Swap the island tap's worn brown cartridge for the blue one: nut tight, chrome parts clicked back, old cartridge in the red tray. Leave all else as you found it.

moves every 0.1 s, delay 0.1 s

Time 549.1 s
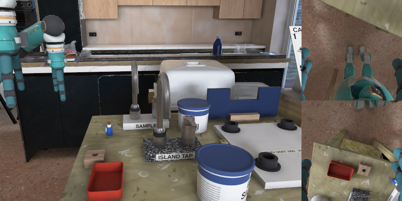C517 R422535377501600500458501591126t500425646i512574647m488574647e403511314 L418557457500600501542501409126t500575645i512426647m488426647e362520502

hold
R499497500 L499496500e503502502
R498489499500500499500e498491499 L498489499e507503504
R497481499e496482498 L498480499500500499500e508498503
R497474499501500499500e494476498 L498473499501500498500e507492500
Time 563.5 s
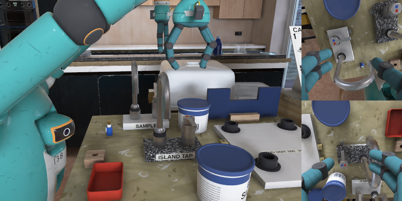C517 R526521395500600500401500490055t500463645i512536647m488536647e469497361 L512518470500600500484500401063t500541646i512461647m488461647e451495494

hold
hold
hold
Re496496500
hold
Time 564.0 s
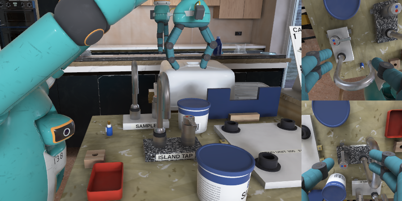C517 R526521395500600500401500490055t500463645i512536647m488536647e470497362 L512518470500600500484500401063t500541646i512461647m488461647e451495494

Re494495503
hold
Re493494505
R500501500500500500500
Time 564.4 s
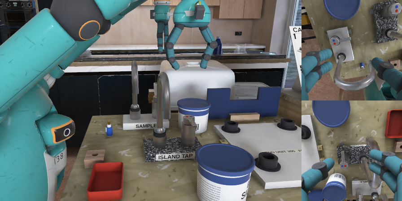C517 R526521395500600500401500490055t500463645i512536647m488536647e467494363 L512518470501600500484500401063t500541646i512461647m488461647e451495494

hold
hold
hold
hold
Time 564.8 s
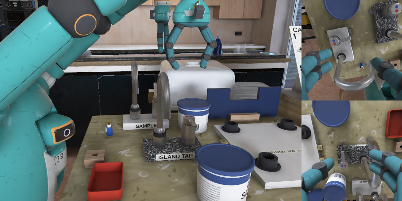C517 R526521395500600500401500490055t500463645i512536647m488536647e466493363 L512518470500600500484500401063t500541646i512461647m488461647e451496494

hold
R503506507
R506513516500501500500
R509522526
R512529533
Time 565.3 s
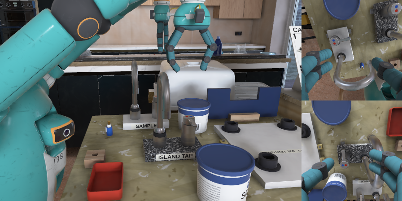C517 R528525400500600500400500491055t500463645i512536647m488536647e469498369 L512518470500600500484500401063t500541646i512461647m488461647e451496494

R512535535
R510538533500501499500
R507538530
R504539527
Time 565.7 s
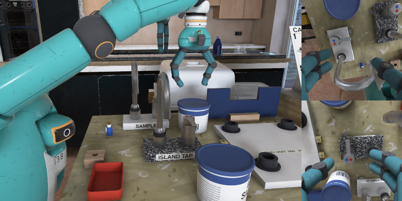C517 R533540414500600500400500491055t500463645i512536647m488536647e472509380 L512518470500600500484500401063t500541646i512461647m488461647e451496494

R502539524
R502538521
R501530516
R500521511
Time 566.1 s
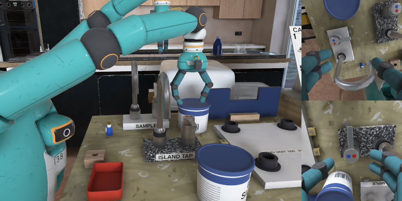C517 R534557424500600500400500491055t500463645i512536647m488536647e474514382 L512518470500600500484500401063t500541646i512461647m488461647e451496494

R500509506
hold
hold
hold
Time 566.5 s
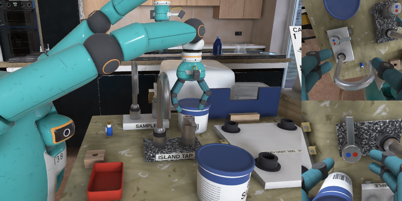C517 R534561427501600500400501492055t500463645i512536647m488536647e474515383 L512518470500600500484500401063t500541646i512461647m488461647e451496494

R501510499t500503500i500498500m500498500
R501519500t500513497i500490498m500490498
R501522500t500504500i500497500m500497500e502500494
R500519500501500500500t500512497i500490498m500490498e501499496
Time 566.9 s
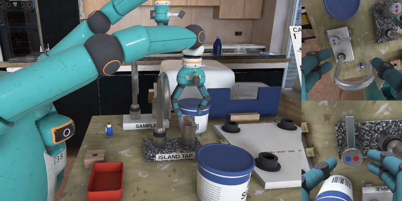C517 R534566427500600500400500492043t500470644i512530646m488530646e475515381 L512518470500600500484500401063t500541646i512461647m488461647e451496494

R500511500t500501501i500498501m500498501e500500497
R500504500t500503501i500495501m500491501e500501499
Rt500497502i500497501m500497501e501501500
Ri500495500m500495500
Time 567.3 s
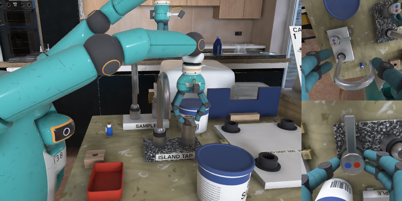C517 R534570427500600501400500492035t500473645i512526647m488525647e475515380 L512518470500600500484500401063t500541646i512461647m488461647e451495494

Rt500502499i500498499m500497499
Rt500515495i500490497m500488496
Rt500527489i500481493m500479492
Rt500533485i500474490m500473489
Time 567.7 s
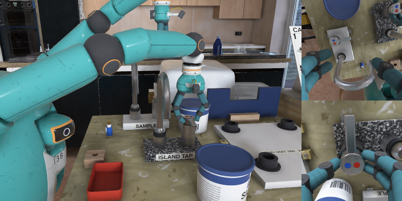C517 R534571427500600501400500491029t500476644i512523646m488523646e475515380 L512518470500600500484500401063t500541646i512461647m488461647e451495494

Rt500529487i500477491m500475490
R500497500t500523491i500481494m500479493
R500490500i500480493m500478492
R500480499t500526489i500478492m500476491
R500471497t500529487i500476491m500474490
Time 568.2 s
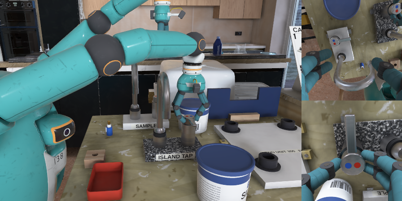C517 R534566426501600501400501492029t500476644i512522646m488523646e475514381 L512518470500600500484500401063t500541646i512461647m488461647e451495494

R499476492t500526489i500479492m500476491
R501485480
R502492466
R502497452
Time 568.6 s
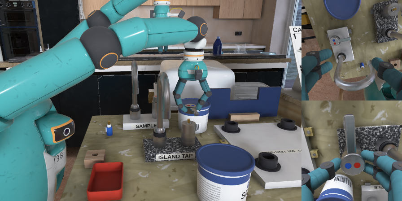C517 R534559418500600501400501491029t500476644i512522646m488523646e474509374 L512518470500600500484500401063t500541646i512461647m488461647e451495494

R502498443
R502499441t500523490i500481493m500479492
R501500441t500520492i500484494m500481493e493485454 L500501499
R497500441t500517494i500486495m500483495 L503507494500499500500
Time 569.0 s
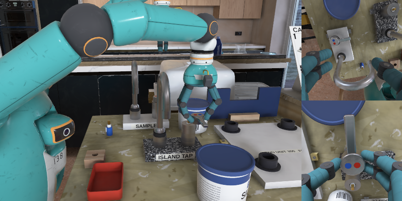C517 R535559393501600501400501491029t500476644i512522646m488523646e473500352 L512518470500600500484500401063t500541646i512461647m488461647e451495494

R490499444t500519493i500485495m500482494 L507514487500498500500e502500495
R475500452t500518493m500483494e482490447 L511524478500496500500e507501491
R459500463e474487447 L514531470500495500500
R449498478499500500500t500520493m500482494 L516535466500495500500
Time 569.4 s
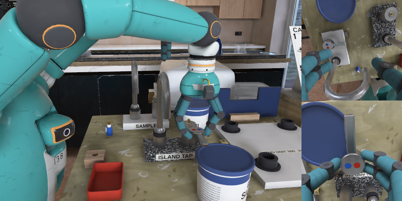C517 R525559372501600501400501491029t500476644i512522646m488523646e464494329 L517528461500600500489500401063t500541646i512461647m488461647e454497490

R443500489499500501500t500523491i500482494m500480493e470489463 L517539465500494500500
R443499495t500526489i500480492m500477492e473497464 L517539465500494500500
R449499496t500527488i500479492m500476491 L518539464500494500500
R467500499 L518539464500494500500
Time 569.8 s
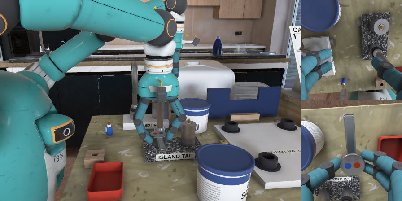C517 R504559369501600501400501491029t500476644i512522646m488523646e454492316 L523543447500600500497500400063t500541646i512461647m488461647e459502484

R488502503m500477491 L518539465500494499500
R507510507t500524490i500481493m500479492 L517537467499495499500
R519520508t500518494i500486496m500483495 L515534470499495500500
R518534506 L512526477500496500500
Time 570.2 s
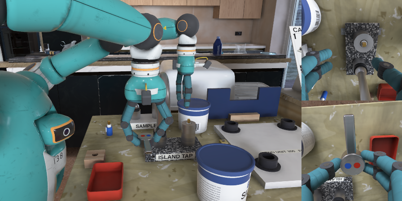C517 R502563371500600500400500491029t500476644i512522646m488523646e454493315 L531561431500600500506500400063t500541646i512461647m488461647e468514468

R512545503i500486495 L508516484
R507550502t500522492i500483494m500481493e517513506 L504507492500499499500
R506548502t500524490i500481493m500479492e516511509
R503538502t500526489i500480493m500477492e513510507
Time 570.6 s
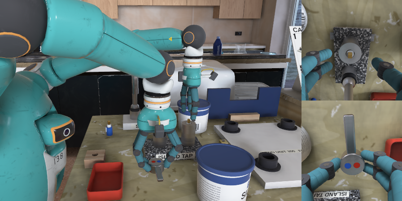C517 R506581371500600500400500491029t500476645i512522646m488523646e460497317 L534566426500600500509500400063t500541646i512461647m488461647e469517463

R501526501
R500513500m500478492
Rt500520493i500485495m500482494
Rt500517494i500487496m500485495 L499500500
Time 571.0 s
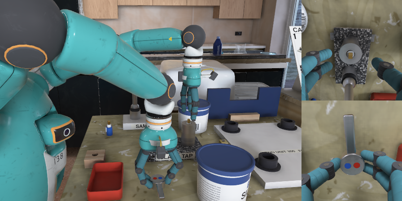C517 R506591372500600500400500491029t500476645i512522646m488523646e464501319 L534565426500600500509500400063t500541646i512461647m488461647e469517463

hold
hold
hold
Le499496496
Le497492493
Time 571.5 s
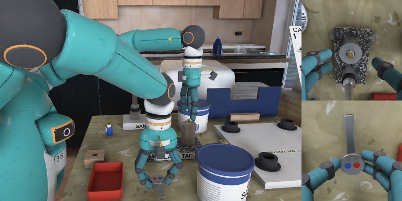C517 R506591372500600500400500491029t500475645i512522646m488523646e464501319 L534566426500600500509500400063t500541646i512461647m488461647e469517463

L500499499e496491492
Le496493493
Le496493493
Le496493493
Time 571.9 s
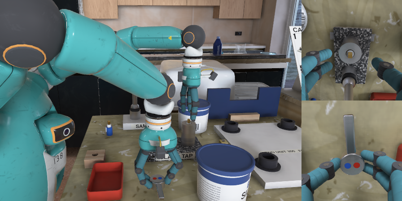C517 R506591372500600500400500491029t500475645i512522646m488523646e464500319 L534566426500600500509500400063t500541646i512461647m488461647e467513460

hold
hold
hold
R500506500500500499500 L500506500t500495500i500504500m500504500
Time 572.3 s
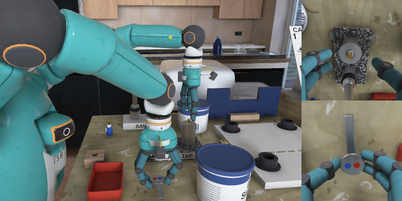C517 R506591372500600500400500491029t500475645i512522646m488523646e464500319 L534566426500600500509500400063t500541646i512461647m488461647e467512459

R500512499 L499514501t500492499i500506499m500506499
R500513500501500500500 L499519501t500497500i500503500m500503500
R500510500 L500520501t500490498i500508499m500508499
R500507500 L500518501t500501500i500500501m500500501e501501502
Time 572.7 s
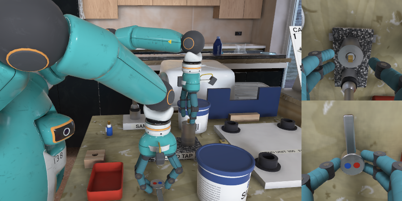C517 R506595372501600501400501492029t500475645i512522646m488523646e466502319 L534572426500600500509500400053t500535645i512465647m488465647e467513461

R500506500t500513496i500490497m500488497e503506497 L499514501t500497500i500503500m500503500
Rt500505499i500497499m500496499e502505497 L499507500t500496501i500505500m500505500
Rt500499500i500501500m500501500 L500503500t500496501
Rt500498500i500502500m500502500 Lt500496500i500505500m500505500
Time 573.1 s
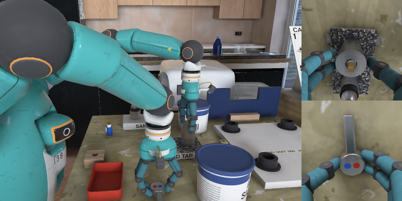C517 R506597372501600501400501491030t500475645i512522646m488523647e466504319 L533577427500600500509500400045t500531645i512469647m488469647e467513461

Rt500497500i500503500m500503500 L500501500t500499500i500501500m500501500
Rt500496500i500504500m500504500 Lt500486496i500510498m500510498
R500499500t500490500i500511500m500512500 Lt500474490i500519494m500519494
R500490500t500492500m500513500 Lt500468486i500525492m500525492
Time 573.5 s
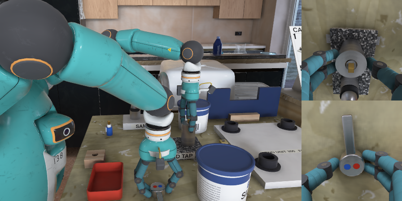C517 R506597372501600501400501491039t500470645i512526646m488526646e466504319 L533577427500600500509500400039t500528645i512472647m488472647e467513461

R500479500i500508500 Lt500470488i500523493m500523493
R499467500500502499500m500503500
R497459499500504500500 L500498501t500472489
R495451499500506500500m500499500 L500490501t500473489i500522493m500522493
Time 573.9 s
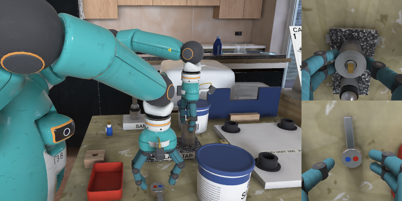C517 R506589372501600501400501493055t500464645i512535646m488537646e463501317 L533577427500600500509500400038t500527645i512473646m488472646e467513461

R493448498500508500500 L500480501t500473490
R491451498500508500500 L500470500i500521494m500521494
R489460497499508501500e484485498 L499470500
R483474494499508501500e483489495 L498468500
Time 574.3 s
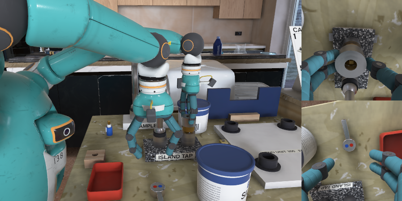C517 R502565371502600501400502505055t500463645i512536646m488537646e453493314 L533568427500600500509500400038t500527645i512473646m488473646e466511460

R479486493500507501500e485498485 L496466500t500475491i500520494m500520494
R494495495500507500500e498505491 L489460500
R516499498500509500500e509505503 L483452501
R536501502500509501500e519504517 L480451503
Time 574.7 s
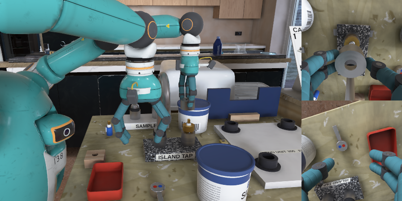C517 R498559368502600501401502516055t500463645i512536646m488537646e452493311 L530551427501600500509500400038t500527645i512472646m488472646e462504459

R548501505499509501500 L479450503
R554501506499509500500 L476451503
R554500508500510499500 L472454503
R546501516500510499500 L465468503
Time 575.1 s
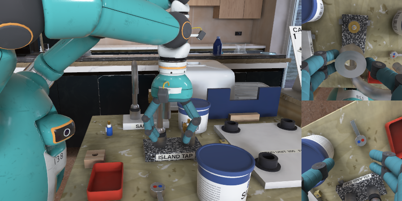C517 R519560370500600500405500530055t500463645i512536646m488537646e464497324 L520530428501600500509500400038t500527645i512472646m488472646e455494460

R538501526500510499500 L460482504e470467527
R528500537500511499500 L457499505e467469533
R516500548500511499500 L457515504e469476534
R507501554500511499500 L464532503e478487532
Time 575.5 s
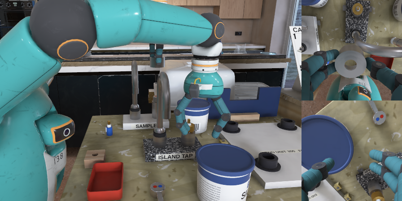C517 R534560383500600500411500545055t500463645i512536646m488537646e473502344 L502525430501600500509500400038t500527645i512473646m488472646e441481474

R501499556500510499500 L475543502e488495524
R498501555500509500500 L483552502e497501517
R498500555500509500500 L486553501e500503514
R498503552500509500500 L486554501e508509515
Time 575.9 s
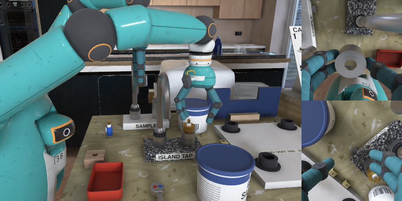C517 R535560407500600500419500558055t500463645i512536646m488537646e475506365 L492544431500600500509500400038t500527645i512473646m488472646e438480483

R497507546500509499500 L486554501e512512514
R498514533500507500500 L486556501e513511508
R500515520500505500500 L486554501e510508502
R500511509500503500500 L487550500e510508498
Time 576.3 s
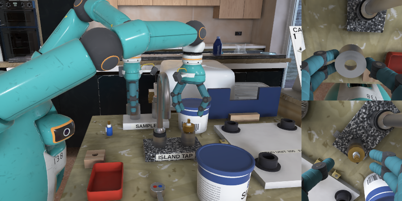C517 R534564425500600499426501567055t500463645i512536646m488537646e475514380 L486568432500600500509500400038t500527645i512473646m488472646e443485486

R500505502 L489547501e513510496
L493538501e511508493
L497530501
L500516500
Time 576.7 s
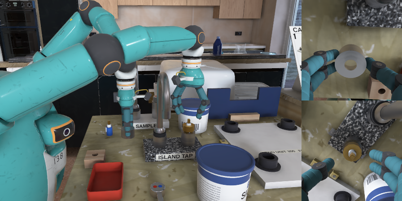C517 R533566426500600499427501569055t500463645i512536646m488537646e475515381 L481587432500600500509500400038t500527645i512473646m488472646e448488484

L500506500
R500500500
hold
Ri500500501m500499500 L500500500
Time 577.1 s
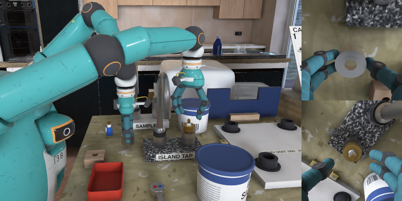C517 R534566426500600499427501569055t500463645i512536646m488537646e475515381 L482590432500600500509500400038t500527645i512473646m488472646e449489483

R500504500t500501500i500499500 L500504500
R500511500t500510499i500493499m500493499 L500510500500500501500
R501516500t500503500i500496500m500496500 L500512500
R501519500t500509499i500492499m500492499 L501510500
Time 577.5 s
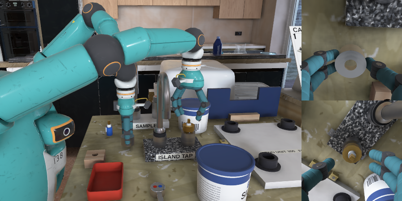C517 R534569426500600499427501569047t500468645i512532646m488533646e476516380 L481593432499600500509500400038t500527645i512473646m488472646e450491483

R500518500t500498501i500500501m500500501 L500508500
R500515500t500499501i500500501m500500501 L500507500t500477492i500519494m500519494
R500510500t500503501i500496501m500496501 L500504500t500489497i500509498m500509498
R500505500i500495500m500495500 Lt500501500i500500501m500500501
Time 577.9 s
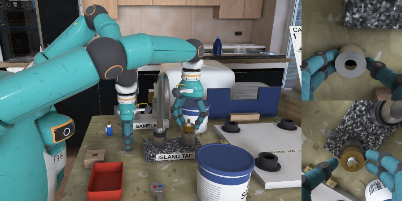C517 R534576426500600499427501569044t500469645i512530647m488531647e477517378 L482596432499600500509500400038t500528645i512473646m488472646e451491482

Rt500505500i500494500m500494500 Lt500502500i500498500m500498500
R501500500t500505500i500494500m500494500 Lt500502500i500497500m500497500
Rt500502500i500498500m500498500 Lt500503500i500496500m500496500
Rt500512496i500490497m500490497 Lt500509500i500492500m500492500
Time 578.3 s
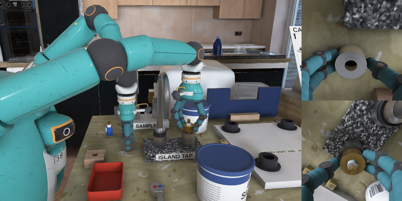C517 R534577426500600499427501569033t500474646i512525647m488525647e477518378 L482596432499600500509500400044t500530645i512470647m488470647e452492482

Rt500523491i500482494m500482494 L500494500t500509500i500492500m500492500
Rt500526489i500480493m500480493 L500484500
R500499500501493500500t500523491i500482494m500482494 L500473500
R500499500501482500500i500481494m500481494 L500464500500501500500t500499501i500501500m500501500e485488509
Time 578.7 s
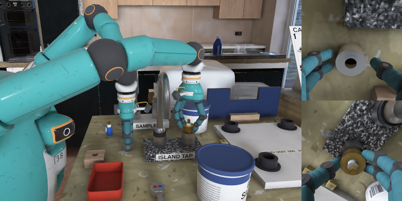C517 R534577426500600500426500568029t500477645i512523646m488524646e477518378 L482591432499600500509500400060t500539645i512462647m488462647e449490484

R500499500500468500500t500522491i500482494m500482494 L500455500500504500500t500491501i500510500m500510500e482486508
R500499501500455500500t500521492m500483494 L500449500500506501500t500488500i500512500m500512500e483487510
R500499501500448500500t500520492i500483494 L500447500500508500500t500488500i500512500m500512500e483489510
R500499501500446500500m500484495 L500445500500509500500t500495499i500504499m500504499e484490508
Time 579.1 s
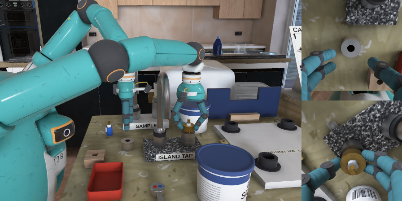C517 R534577427500600500402500520029t500477645i512523646m488524646e478519377 L482571432499600500502500400042t500530646i512471647m488471647e441484488

R499499501500446500500 L501445501500509500500t500484495i500513497m500513497e487492505
R499500500501446500500 L502446502500509500500t500495499i500504499m500504499e489493502
R499499500501446500500 L508449507500510500500t500487496i500511497m500511497e493496502
R499499500500446500500 L516454515500511500500t500505503i500497502m500497502e499500503
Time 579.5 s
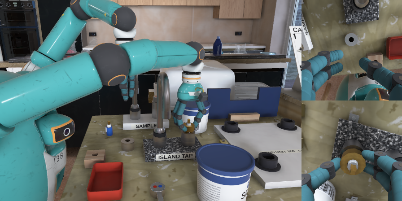C517 R534577427500600501418501443030t500476645i512523646m488523646e479520375 L482547432500600500488500401022t500519643i512480645m488480645e436481490

R499499500500446500500 L526466525501512500500i500496502m500496502
R499499500500446500500 L534481534501511500500
R499500500500446500500 L539494537500510500500
R499499500500446500500t500520493i500485495m500485495 L541499538500509500500
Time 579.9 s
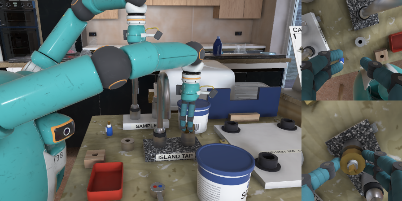C517 R534577427500600501485501401030t500476645i512523646m488523646e480522375 L495534444499600500471500404028t500523646i512478647m488477647e440485494

R499499500500453500500t500510497i500493498m500493498 L541501539501509500500e518516501
R499499499500464500500t500499500i500500501m500500501 L540501538501509499500e518516499
R499499499500478500500t500498500i500501500m500501500 L539502538500510499500e520517496
R500500500500490500500t500498500i500502500m500503500 L539505538500510499500
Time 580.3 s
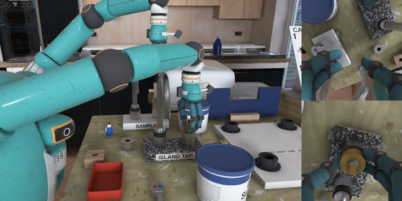C517 R534577427500600500546500411033t500474645i512524647m488524647e481523374 L512534461499600500458499409029t500523646i512477647m488477647e449493493

Rt500497499i500504499m500504499 L536515534501510499500
Rt500497500m500504500 L531530528501512499500
Ri500503500m500503500 L521540520501512500500
L510544511500509499500
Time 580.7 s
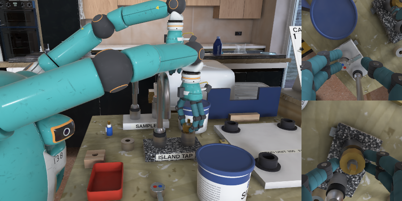C517 R534577427500600500550500414039t500471645i512528646m488528647e481523375 L527544475499600500444499417029t500523646i512477647m488477647e457503493

R499499500t500499500 L503539503500507499500
Ri500501500 L500528500500505499500
Rt500499500 L500516499500503500500
hold
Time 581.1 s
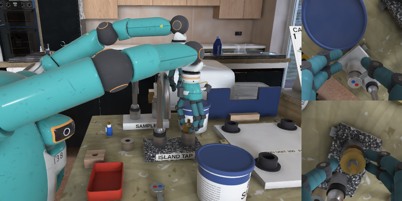C517 R533577427500600501550500413042t500470645i512529646m488529647e480523374 L528559476500600500436500423029t500523646i512477647m488477647e458507498

L500501500
L500500500
hold
R500500500500507500500
R500500500500518500500
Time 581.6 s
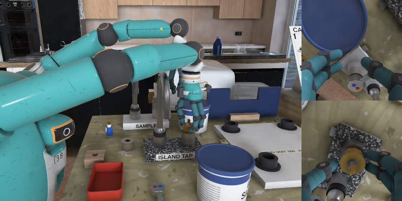C517 R533577427500600501549501413042t500470645i512529646m488529647e481523374 L529559476500600500436500424029t500523646i512477647m488477647e458507498

R501500500500531500500
R501500500500542500500
R500500500500549500500e498494503
R500499500500551500500
